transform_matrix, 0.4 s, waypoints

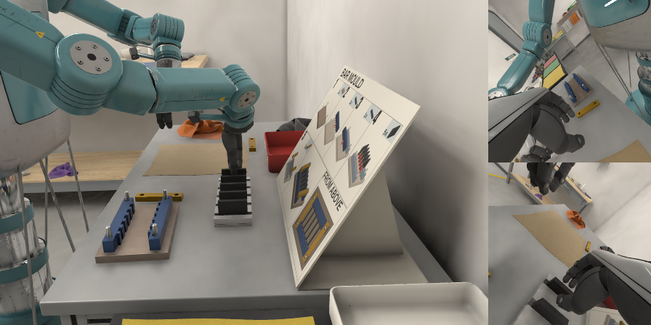R 501 74 52, 0 0 -100, 1 100 0, 23, tips 15 27 124, 22 65 125, 4 65 125. L 345 135 150, 0 -1 -100, -10 100 -1, 36, tips 15 -21 124, 21 -72 125, 4 -73 125. Base. Camera 527 -821 383, 0 94 -34, 100 -1 -3
right matrix: -1.000 0.006 -0.003 0.501 0.006 1.000 -0.003 0.074 0.003 -0.003 -1.000 0.052; gripper: 0.023; thumb: 0.015 0.027 0.124; index: 0.022 0.065 0.125; middle: 0.004 0.065 0.125
left matrix: -0.995 -0.096 0.000 0.345 -0.096 0.995 -0.006 0.135 0.001 -0.006 -1.000 0.150; gripper: 0.036; thumb: 0.015 -0.021 0.124; index: 0.021 -0.072 0.125; middle: 0.004 -0.073 0.125
base: 0.000 0.000 0.000

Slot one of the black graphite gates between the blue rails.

right matrix: -1.000 0.006 -0.001 0.501 0.006 1.000 -0.002 0.074 0.001 -0.002 -1.000 0.044; gripper: 0.019; index: 0.021 0.063 0.125; middle: 0.004 0.065 0.126
left matrix: -0.995 -0.096 0.000 0.345 -0.096 0.995 -0.006 0.135 0.001 -0.006 -1.000 0.151; middle: 0.004 -0.072 0.126
